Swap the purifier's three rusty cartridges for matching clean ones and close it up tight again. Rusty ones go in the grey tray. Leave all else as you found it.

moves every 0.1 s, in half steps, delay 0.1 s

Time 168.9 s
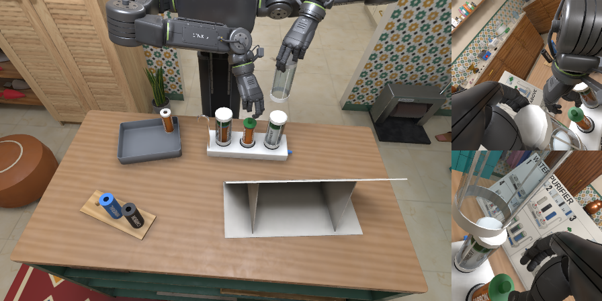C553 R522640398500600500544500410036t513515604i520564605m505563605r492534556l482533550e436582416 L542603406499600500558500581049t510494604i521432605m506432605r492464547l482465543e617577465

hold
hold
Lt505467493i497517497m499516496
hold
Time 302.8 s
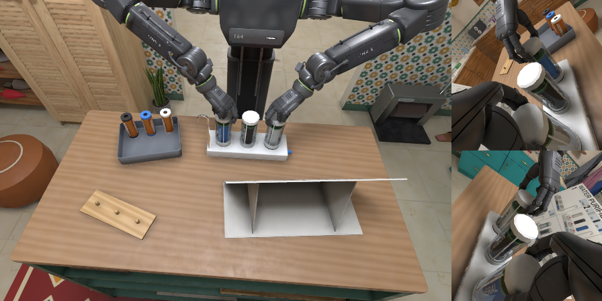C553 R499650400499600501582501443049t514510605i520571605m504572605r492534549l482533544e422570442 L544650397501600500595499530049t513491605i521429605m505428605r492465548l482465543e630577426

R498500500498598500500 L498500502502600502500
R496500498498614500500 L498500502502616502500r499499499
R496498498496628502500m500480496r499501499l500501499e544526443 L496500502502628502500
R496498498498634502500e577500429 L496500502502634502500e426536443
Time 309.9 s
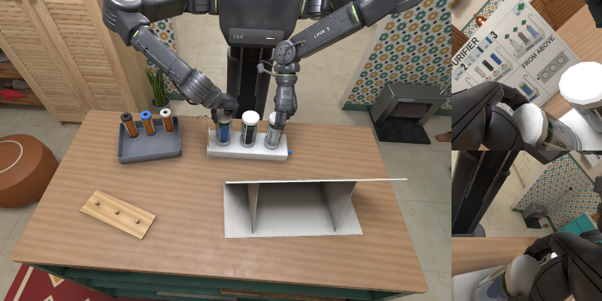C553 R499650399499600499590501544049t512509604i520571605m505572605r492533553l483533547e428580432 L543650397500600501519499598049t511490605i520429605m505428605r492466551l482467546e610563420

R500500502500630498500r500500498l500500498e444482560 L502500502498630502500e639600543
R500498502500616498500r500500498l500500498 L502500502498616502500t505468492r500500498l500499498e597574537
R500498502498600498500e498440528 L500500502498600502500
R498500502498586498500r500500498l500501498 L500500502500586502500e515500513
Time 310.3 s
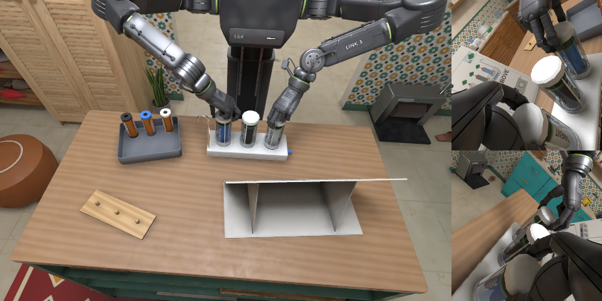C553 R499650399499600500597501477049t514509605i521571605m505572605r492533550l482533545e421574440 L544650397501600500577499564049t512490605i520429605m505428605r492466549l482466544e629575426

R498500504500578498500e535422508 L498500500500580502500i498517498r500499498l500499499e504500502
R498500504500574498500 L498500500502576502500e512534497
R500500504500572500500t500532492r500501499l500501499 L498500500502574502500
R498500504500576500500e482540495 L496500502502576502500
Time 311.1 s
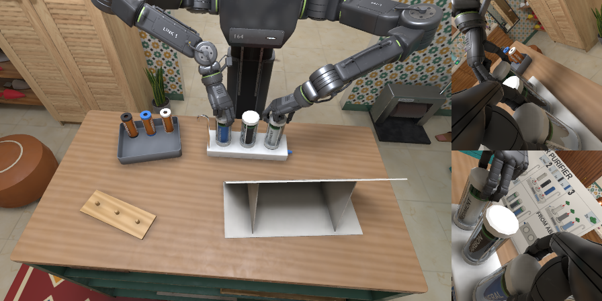C553 R500650400500600501533501405049t513510605i521571605m506572605r492534548l482535543e425573437 L544650396501600500595499468049t514490605i520429605m505428605r492465547l482465543e627588422

R498500502498634500500e615466426 L496500506502636502500e408518442
R498500502498632502500e648428436 L496498506502634500500e392484443
R498500504498622504500e657414455 L494500506504624500500e382448452
R496498504498606504500r499501499e643422476 L496498506502606498500e373412467
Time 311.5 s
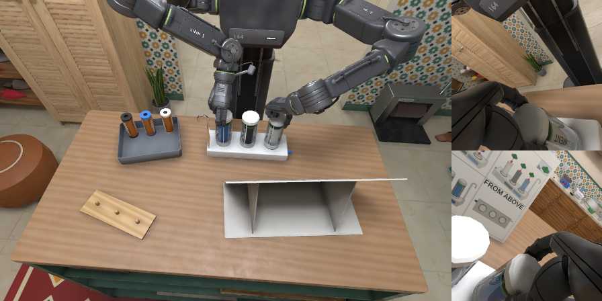C553 R500650399501600501460501408049t514509605i521571605m505571605r492535547l482535543e446565427 L544650396499600500547500412049t514491605i520429605m505429605r492464547l481465542e612587413

R496498504498572502500 L496498506502572498500e400422481
hold
hold
hold
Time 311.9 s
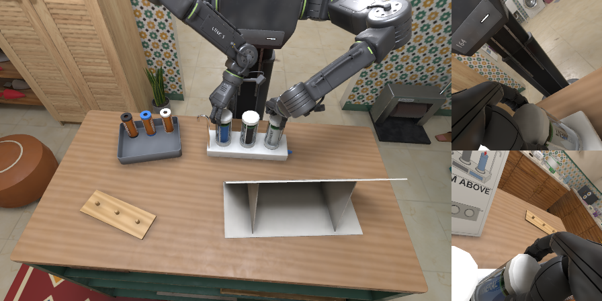C553 R500650399500600500434500425049t515509605i521571605m505571605r491536547l482535543e457559425 L544650396500600500517500402049t514492605i520430605m505430605r492464547l481465542e601577411

L498498506t500467491i499515498m500515497
hold
Rt499517498i499491500m500491499e506494502 Lt500482498i499508500m500508499
R496498504500496500500t499500500i500499500m500499500e508488505 L498498506502496498500t501500500i499500500m500501500
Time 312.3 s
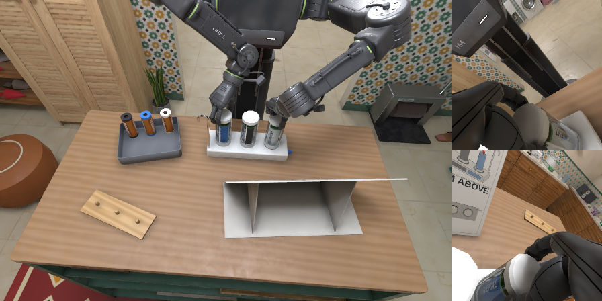C553 R500650399500600500433500425050t515509605i521571605m505571605r491536547l482535543e458558426 L544650396500600500517500401049t513492604i520430605m505429605r492464547l481465542e600577411

R496498504500486500500t500499500i500501500m500501500e513478511 L498498506500488498500t501501500i500499500m500499500
R498498504500472500500t500499500i500502500m500502500 L498498504500472500500t501501500i500498500m500498500
R498498504500448500500t499499500i499502500m500502500 L498498504500450500500t501501500i500497500m500498500
R500500502500422500500t499498500i500503500m500503500 L498498504500422500500t502501500i500497500m500497500e565518518
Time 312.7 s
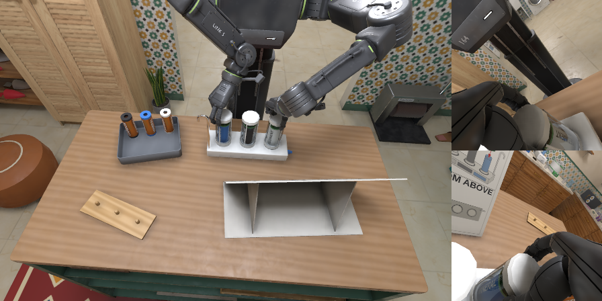C553 R499650399500600500444500417055t516506605i521573606m506573605r491536547l482535543e458555428 L543650397500600500530500405055t513496604i520428605m505428605r492464547l481465542e603577412

R500500502500398500500t498493500i499506500m500506500r500500502l500500502e389532524 L500500502500398500500t501505500i500495500m500495500r500500502l500501503e594534528
R502498504500380500500t498495500i499504500m500504500r500499503l500499503e344572535 L500498502500378500500i500497500m500497500r500501503e611542540
R500498504500368498500t498497500i499501500m500501500r500498506l500498505e319606551 L500498502500366502500t500503500r500502506l501502505
R496498502500362498500t498501500i500498500e330614566 L498498502500360502500t499499500r500501505l501501502
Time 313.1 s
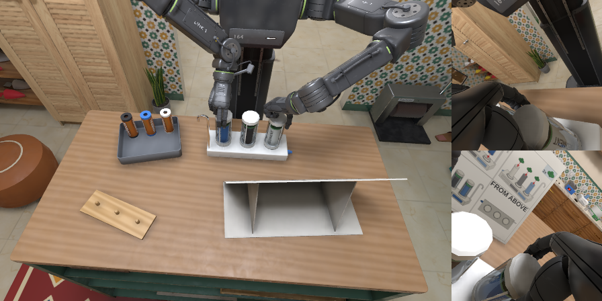C553 R500650400499600502503502400064t514501605i520578606m506578605r491535550l482534546e438563432 L544651397501600500580499440063t514500604i520424605m505424605r492466550l482466546e619582417

R494498500498366498500r500500503l500500503e364602568 L498496502500362502500e566464554
R494498500496376496500i500499500m500499500r500500503l501500501e406578559 L498496502500372502500r500500502l500500501
R496498500496386496500r500500502l501500501e449540540 L498496502498384504500r500500502
R500498498498406496500l501500501 L500496502498406504500t500499500e441376520
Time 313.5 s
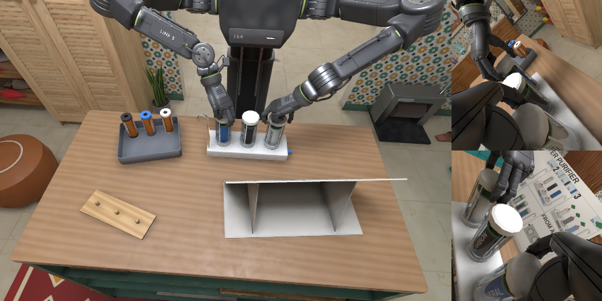C553 R499651400498600501568503427062t513502605i520577606m505577605r491534554l482533549e420576442 L543651396501600501599498511062t513498604i520424605m505424605r492466554l482467547e625571425

R500496498498426496500r500500501l500500501e490508507 L500496506500426504500r500500502l500500501e455412515
R500496498498440496500l500500501e490526501 L501496508500442502500l500500501e500488506
R502496500498446496500e486548499 L499496508500446502500l500500502e538548499
R502498500500448498500 L500496502498446502500e548570497
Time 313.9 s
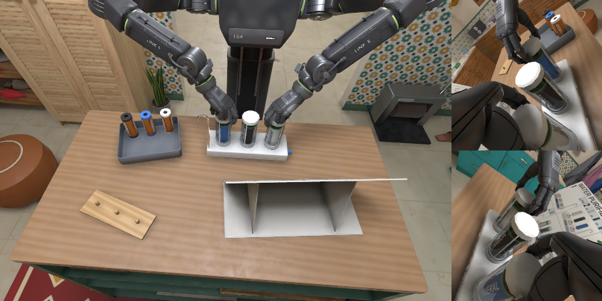C553 R499650400499600500591501459062t513502605i520576606m505576605r491534555l482533550e418579443 L543651398500600501588499547061t513498604i520424605m505424605r492466556l482467549e622564426

R502500502500434500500 L502498498498430500500
R500500502500408500500 L502498498498404500500
R500498502500382498500 L500498498498380500500e465542458
R500498502500366496500 L498496498496364502500e426520445
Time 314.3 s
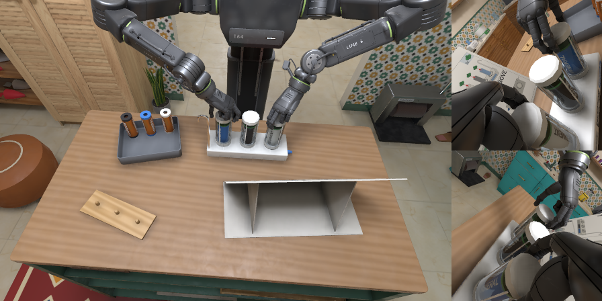C553 R499650399498600500600502504062t513502605i520576606m505576605r491534555l482533550e419587439 L544651397500600501556499583061t513498604i520424605m505424605r492466556l482467550e625574423

R502498502502360496500e571528429 L496496500496360500500e382476440
R502498504502360498500e589500424 L498498502498358500500e342432453
R502498504500366500500e601464427 L500498504498366498500e322406474
R502498504500378500500e612428436 L502498504498376496500e325402496
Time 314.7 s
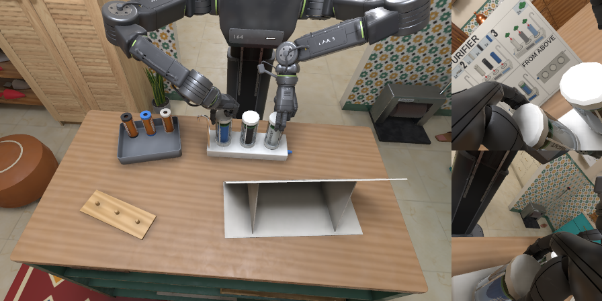C553 R499650399500600500575500567062t513502605i520576606m505576605r491534555l482533550e427591431 L543651397498600501489499599061t513498604i520424605m505424605r492466556l482467550e611571416

R502496502500406500500e603416455 L502496504498404496500e360424510
R500496500498444502500 L502496504498440496500
hold
L502498502
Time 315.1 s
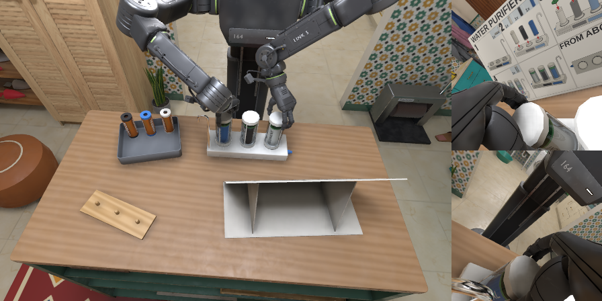C553 R499650400501600500533500594062t513502605i520576606m505576605r491534555l482533550e444579422 L543650397499600499441500581061t513498604i520424605m505424605r492466556l482467550e586557416

hold
hold
Rt500502500i500498500m500497500 Lt500497500i500502500m500503500
Rt500504500i500496500m500495500 Lt500494500i500504500m500505500
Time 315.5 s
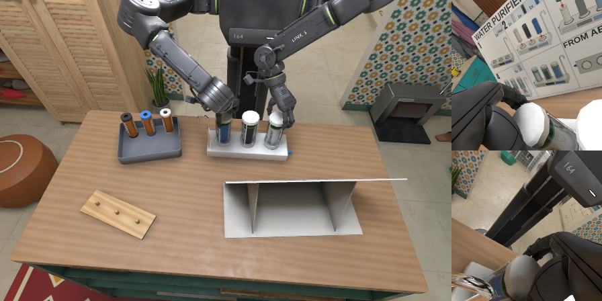C553 R499650399501600500532500595061t513502605i520576606m505576605r491534555l482533550e444578422 L543650397500600499441501580060t513497604i520424605m505424605r492466556l482467550e586557417

Ri500496500m500495500 L502500502500502500500i500504500m500505500
R500500504500502500500t500504500i500496500m500495500 Lt500495500i500504500m500505500
Rt500504500i500496500m499500500 Lt500495500i500499500m500499500
R500498502500506500500t500499500i500496500 L500498502500506500500t500484499i500507500m500507499r500500499l501500499
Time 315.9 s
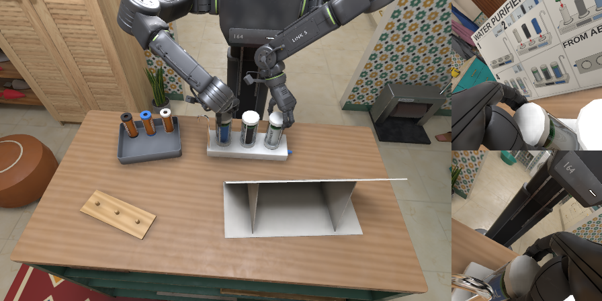C553 R499650399501600500533500594054t513505605i520571606m505572605r491534555l482533550e444578422 L543650397500600499441501581053t513493604i520427605m505427605r492466556l482467550e586557417

R500498502500526500500i500496500m500501500e488496507 L500498502500528500500t502469494i499515499m500515497r500500497l501500498
R500498502500552500500t501515499i499494500m500492499r500500499l500500499 L500500502500554500500t503457486i498523497m500523494
R500500502500586500500t502532494i499485498m500484497r500500497l501500498e438508532 L500500502500588500500l500500498e561490516
R502500502500610500500t504544487i498478496m500478494e411534548 L500500502500612502500t503457485i498523496m500523494r500500498l500500498e607514515
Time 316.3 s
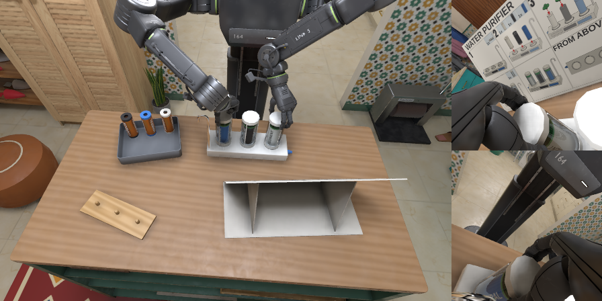C553 R499650400500600499554501584051t513507605i520570606m505571605r491534554l482533549e439578425 L543650397500600500463500593049t513490605i520429606m505429605r492466553l482467548e591556418

R502500502500624500500l501501498 L500500504500628502500r500500498e653554515
R500500502500630500500t504543486i497476495m500477494r500500498l501500498e408522566 L500500504500632502500r500500498l500500498e682590522
R500498500500632498500r500500498 L502500502500634500500e675610532
R498498500500630498500r500500498l500500498e442482562 L502500502500632500500t507458484m500524493r500500498l500499498e643602540
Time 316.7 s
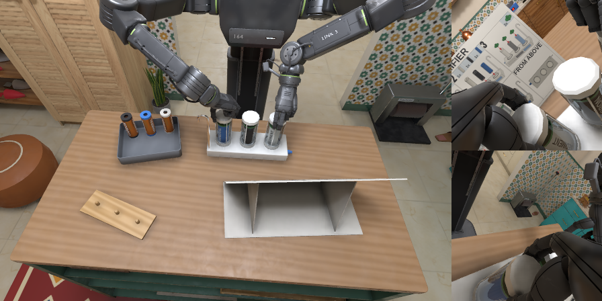C553 R499650400498600500596502527049t513509605i522569605m505571605r492534552l483533547e425581435 L543650397500600501535499594048t511490605i520429605m505428605r492466551l482467546e616567421

R498498500498618496500e463472549 L502500502500622500500e601576539
R498500500498606498500m499476493r500500498l500500498e486456533 L500500502500610502500
R498500502498596498500e501450520 L498500502500600504500t505458485r499499498l500499499e517496515
R498500502500592498500 L496500500500594504500e510512503
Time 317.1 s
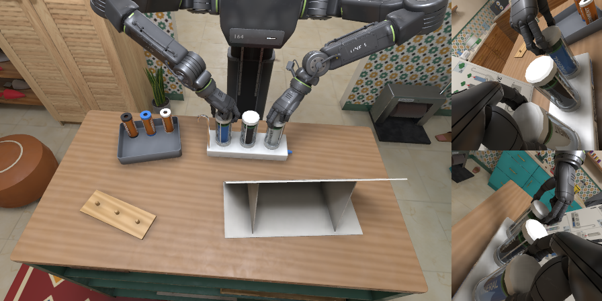C553 R499651399499600500593501464048t515509605i522570605m504571605r492534550l482533545e421574441 L544651397501600500586499552048t513489604i520428605m505428605r492466549l482466544e629574426

R498500504500590498500r500501498l500501499 L496500500502590502500e514552493
R498500502500594500500 L496500502502596502500
R496500500498606500500 L496500504502610500500r500499499l500500499
R496500500496620500500e525532458 L496500506504624502500
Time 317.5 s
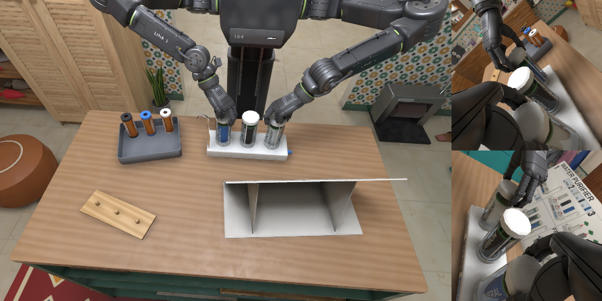C553 R500651400499600502562502422048t513510605i521570605m504571605r492535548l482534544e421575441 L544651396501600499600499500048t515489605i520428605m505428605r491465548l482465543e630584425

R496500500496628500500 L496500506504632502500
R496500502498630500500e585488428 L496500506504632502500e422532443
R496500502498622500500e611452430 L496500506504624502500e412512446
R496498502498608502500t500541486m501476493r500501499l500501499e626424443 L495498508504612500500t502458485r500499499e408484452
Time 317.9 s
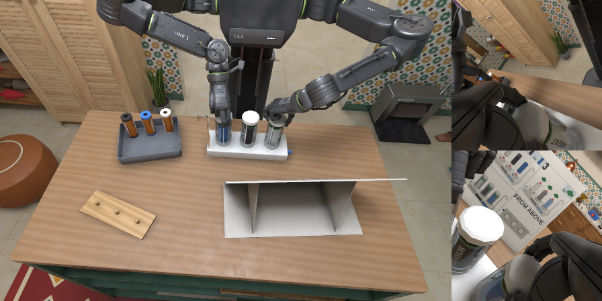C553 R500651399501600501496501400048t513509605i522570605m504571605r492535548l482534544e431575431 L544651396500600499575500433048t514489605i520428605m505428605r491465547l482465543e620590417

R494498504498588504500e620420462 L497498508502590500500e415470462
R494498504498566504500e599434477 L497498508502566498500e430462473
R492498505500542504500t508542486r500501500 L497498508502540498500e451472483
Rt511542486 Le473486492
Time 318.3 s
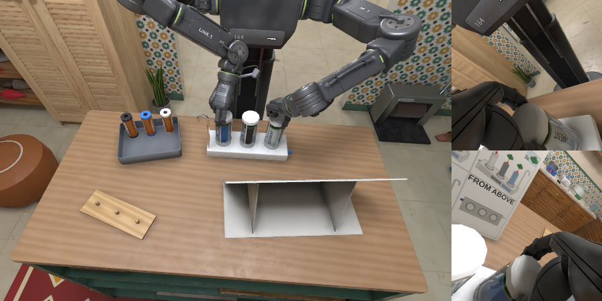C553 R500651399501600500457500410048t505509604i524568606m508572605r492536547l482535543e448563426 L544651396499600500540500408048t512490605i520429605m505428605r492464547l482465543e609585412

hold
R490498507500504502500t515542486
hold
Rt514543485i494476494m496475493
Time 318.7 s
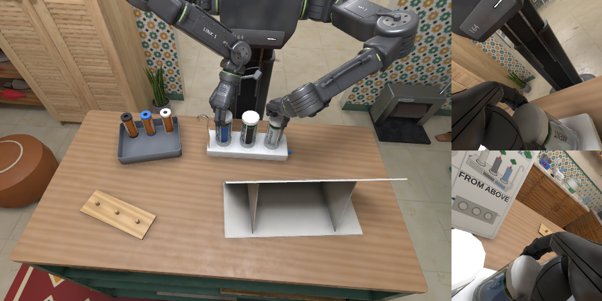C553 R500651399500600500455500411048t507509604i524568606m509571605r492536547l482535543e449563426 L544651396500600500537500407048t512490605i520429605m505428605r492464547l482465543e608584412

hold
R492498507500516502500t515543485e522486498 L497498508500514498500e479492493
R492500507500534502500e548472497 L497498508500534498500e455468489
R492498507500538502500t517543485e554468496 L497498508500546498500t506458485m499523494e431448491
R490498507e538480497 L497498508502548498500e421438493
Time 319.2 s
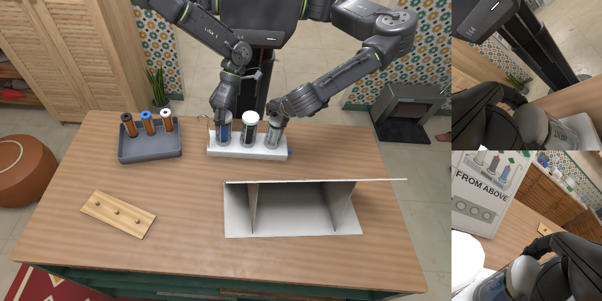C553 R501651399500600500448500415047t505510604i524568605m508572605r492536547l482535543e454559426 L544651396500600500527500404048t512490604i520429605m505428605r492464547l482465543e604580411

Rt522543484m496474492e518492499 L496498506502534498500e436452496
L496498506502520498500
hold
Ri492476494m495474492
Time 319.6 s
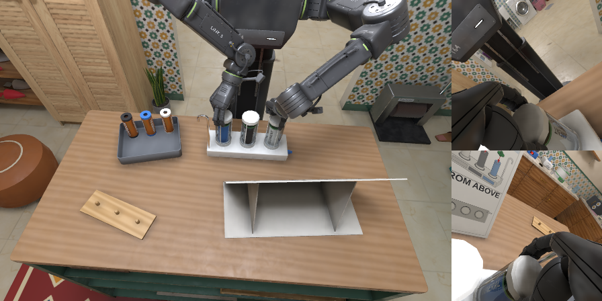C553 R500651399500600500443500418047t504510604i525567605m509571605r492536547l482535543e456558426 L544651396500600500510500400048t514490605i519429605m504429605r492464547l482465543e597574411

hold
hold
L499498508500498498500t501470493i500515498m501515497
L499498508500494498500t500493500i500504500m500504500
L499498508500480498500t500501500i500499500m500499500
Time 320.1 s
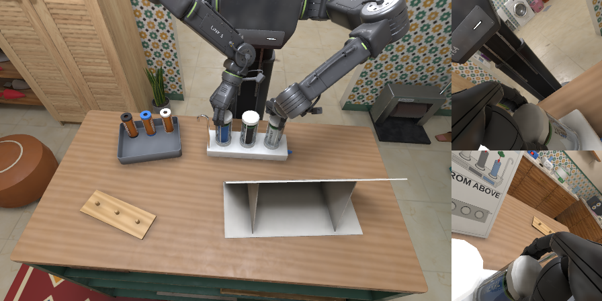C553 R500651399500600500443500418047t504510604i523567605m508571605r492536547l482535543e456558426 L544651396500600500509500400050t513491605i519429605m504429605r492464547l482465542e596574411

L496498506502462498500t501501500i500498500m500498500
L496498506502436500500t502501500i500497500m500498500e559532506
L496498506502412500500t502501500i500497500m500498500e589544516
L496498506500390500500t501506499i500494500m500494500r500500501l500500501e614554528
